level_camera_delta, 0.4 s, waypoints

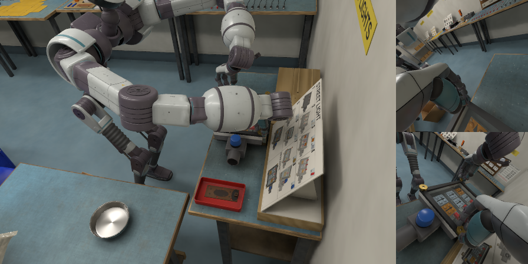R 158 852 817, 0 100 0, -8 0 100, 13, tips 14 40 152, 35 74 155, 9 72 153. L 42 849 1115, 0 100 0, 63 0 -77, 3, tips 33 -49 150, 33 -70 154, 8 -75 154. Base. Camera 1769, -8 71 70, 99 12 0

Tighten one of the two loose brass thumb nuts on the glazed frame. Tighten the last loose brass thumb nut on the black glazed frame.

R498500499500500500503t500498500i500501500m500501500 L497503499500499500534t486522504i501484501m501489500 B500500500
